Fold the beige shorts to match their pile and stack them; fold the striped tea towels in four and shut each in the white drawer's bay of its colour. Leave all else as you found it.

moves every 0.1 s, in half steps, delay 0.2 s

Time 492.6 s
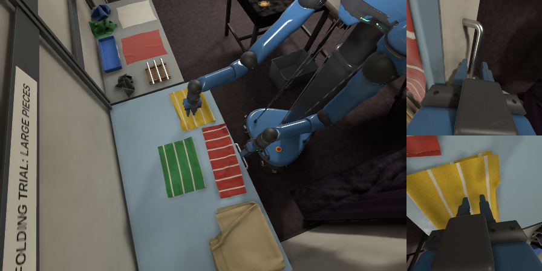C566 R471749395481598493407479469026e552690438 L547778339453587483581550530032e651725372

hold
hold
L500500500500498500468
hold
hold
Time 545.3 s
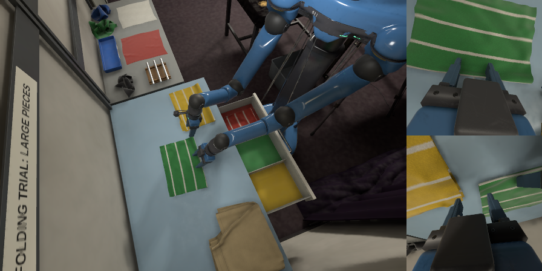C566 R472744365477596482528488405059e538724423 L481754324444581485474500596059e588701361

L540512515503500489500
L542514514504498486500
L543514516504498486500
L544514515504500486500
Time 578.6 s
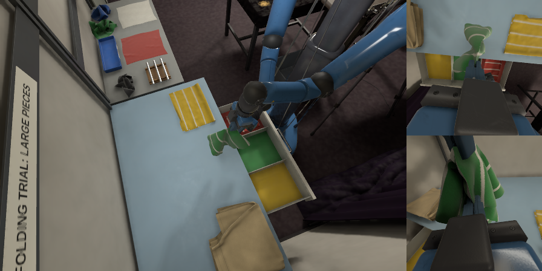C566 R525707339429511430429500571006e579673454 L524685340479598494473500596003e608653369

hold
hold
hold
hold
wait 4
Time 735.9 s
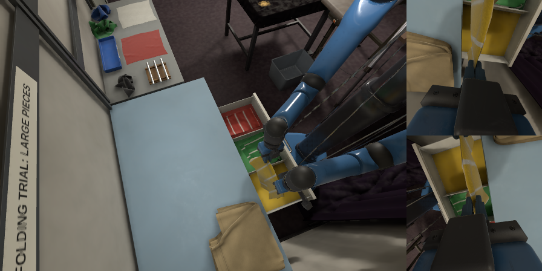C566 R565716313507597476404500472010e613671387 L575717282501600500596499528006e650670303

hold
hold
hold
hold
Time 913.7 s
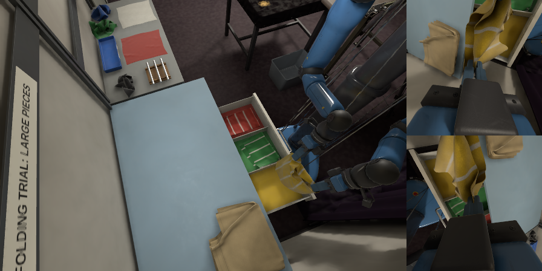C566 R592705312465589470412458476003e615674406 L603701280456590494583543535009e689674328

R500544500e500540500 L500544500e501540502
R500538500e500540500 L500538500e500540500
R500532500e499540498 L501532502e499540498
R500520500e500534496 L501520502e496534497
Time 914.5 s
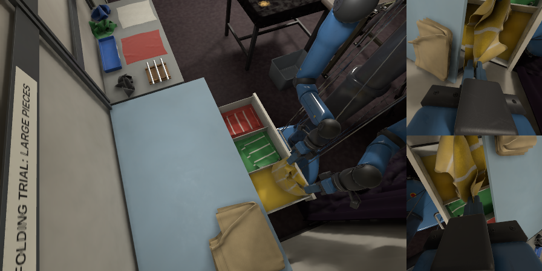C566 R591719311465589470412458476003e615690405 L603715280456590494583543535009e689690328

hold
hold
hold
hold
hold
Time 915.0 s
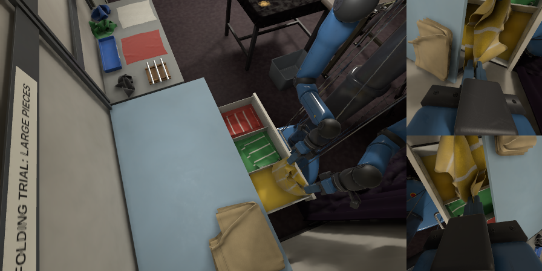C566 R592719312465589470412458476003e615690405 L603715280456590494583543535009e689690328

hold
R504500498501500497500 L505498497499502498500
R508500493 L508498493501502497500
R511500492502498495500 L512500489502500495500
R518500490502498492500 L518502488502500492500
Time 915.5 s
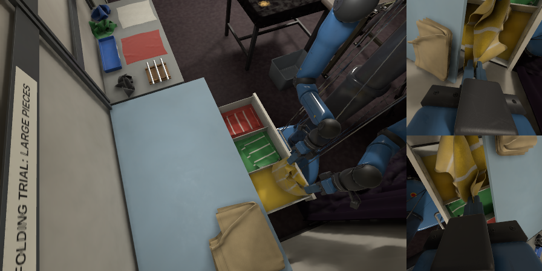C566 R592719311466589471412459476003e615690405 L603715280457590494584542535009e689690328

R520500491504498491500 L521500489503502489500
R521502493504498491500 L524500489503502489500
R520502496505498488500 L523502492503500489500
R520500498505496488500 L520502496503500489500
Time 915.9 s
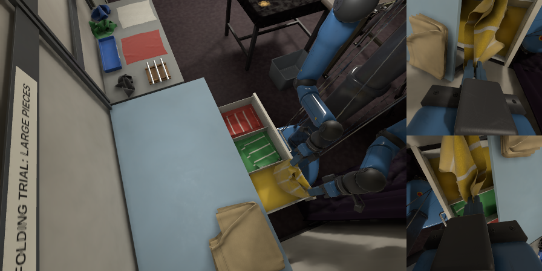C566 R595719309471591472410464475003e615690402 L607715277462592497586537535009e687690326

R519502501503496489500 L520502498503502489500
R518504504503498489500 L520502503503502489500
R518504508503498489500 L519502510505502488500
R518504513503498489500 L518504516505502488500
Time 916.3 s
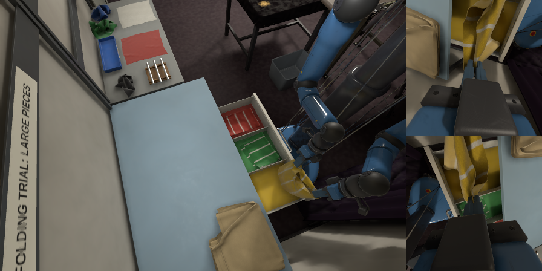C566 R600720309479594474408472471003e615690400 L612716276469595499589529535009e686690325

R517504518503498489500 L517506518503500489500
R518504520506498490500 L517506518503500489500
R516504521504498491500 L516504521503502489500
R516504521504498491500 L514504522504502491500
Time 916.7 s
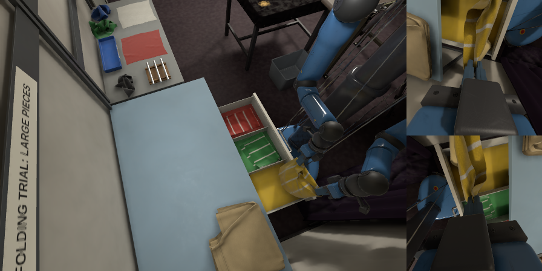C566 R604721312487596477407480470003e615690401 L616717279478597503591520535009e686690325

R513504520502498492500 L513504520503500494500
R510504519502500492500 L511502517502500495500
R508502514 L508502514502502495500
R505502509501500497500 L505502509
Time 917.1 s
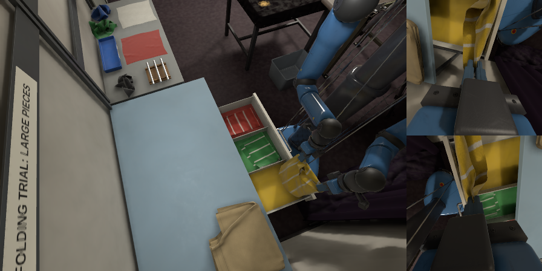C566 R607721316494598479406487468003e615690404 L619718284484599505593513535009e687690326

L502500504
hold
hold
hold
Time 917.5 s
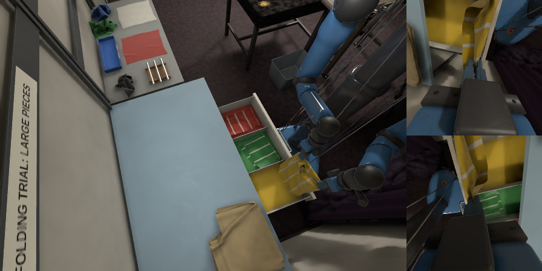C566 R608722318497598480406490468003e615690406 L620718286487599506593510534009e687690326

hold
hold
hold
hold
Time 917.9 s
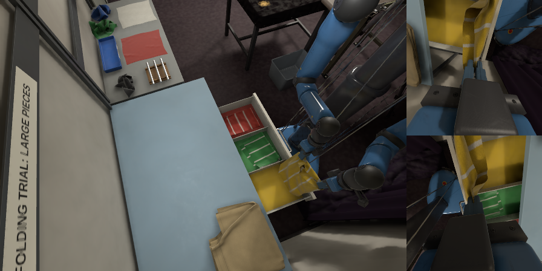C566 R608722318496598480406490468003e615690406 L620718286487599506593510534009e687690326

hold
hold
R500494500501500502500 L501494502
R501488502500500504500 L499488503499498503500
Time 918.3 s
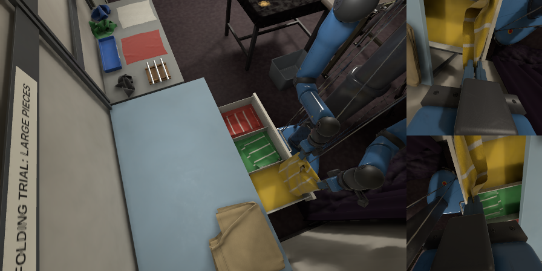C566 R608722318496598480406490468003e615690406 L620718286487599506593510534009e687690326

R501484502498500505500 L499486503498498505500
R501484502498500505500 L501484502498498505500
R500486500498500505500 L500486500498500505500
R500490500 L500490500
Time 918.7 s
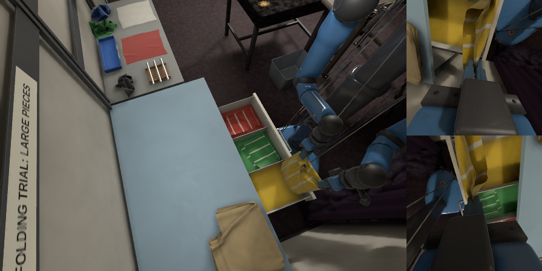C566 R608719319493598480406487468003e615690405 L620716286484599505593513535009e688690327

R497496499499500503500 L497496499499500503500
R495502498 L495502498
R491506496 L489508497
R486510496 L484510495499500503500
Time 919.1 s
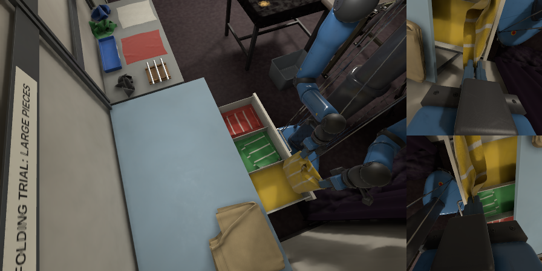C566 R608718318490597479406484468003e615690405 L620714286482598504592516535009e688690327

R481514494499500503500 L481512494
R477516492 L480516493499500503500
R475520491499502503500 L476520490
R475522491 L475522491499500503500
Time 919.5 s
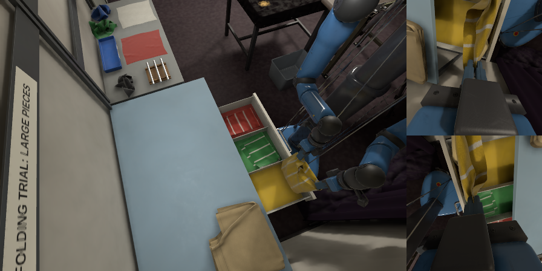C566 R604721317489597478407483468003e615690405 L616717285481598504592517535009e687690326

R473524492499500503500 L472524490
R472524490 L470526491
R472526490 L472526490498500501500
R472528490 L472526490
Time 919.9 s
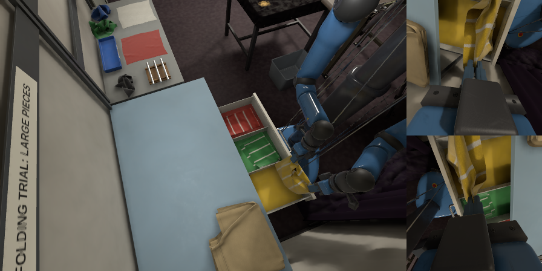C566 R598726315488597478407481469003e615690405 L610722282479598504592518535009e685690325

R472528490498500501500 L472528490
R472526490 L472528490
R473526492 L475526491
R473528492 L475528491
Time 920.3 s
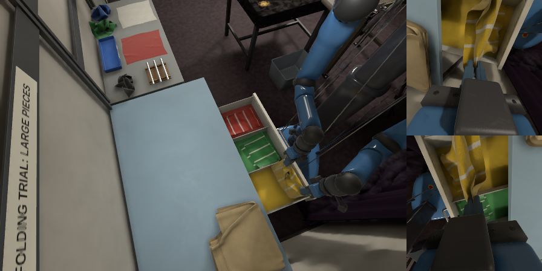C566 R592732313488597477407481469003e615690403 L604729280479598503592518535009e681689322

R473530492 L472528490499500503500
R474528489 L473528492
R474528489499500503500 L475528491
R473528492 L474528489
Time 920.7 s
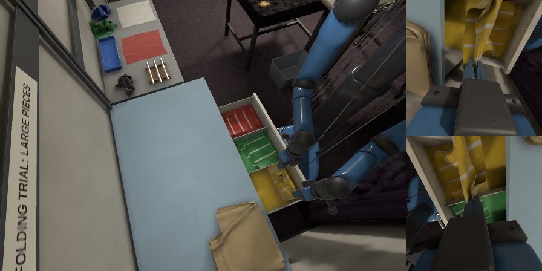C566 R586739311487597477407481469003e614690401 L598735278478598503592519535009e677689320

R473528492 L475528491
R473528492 L473528492499498503500
R475528491 L472528490
R473528492499500503500 L474528489499500503500
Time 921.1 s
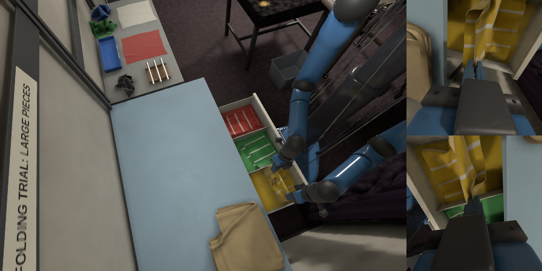C566 R580745308486596477407480469003e613690398 L592742276478597503591520535009e673688317

R472528490 L475528491
R472528490499502503500 L473528492499500503500
R473526492499502503500 L472526490497500504500
R475526491499500503500 L474526489
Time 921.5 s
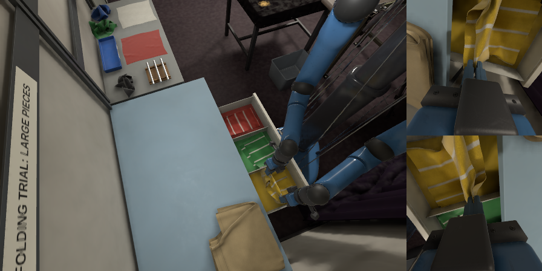C566 R574752306485596477407479470003e611689395 L586748274476597503591521536009e668686315

R475528491499500503500 L475526491499500503500
R475526491499500503500 L475526491
R476524493499500503500 L476526493499500503500
R478522494 L477522492
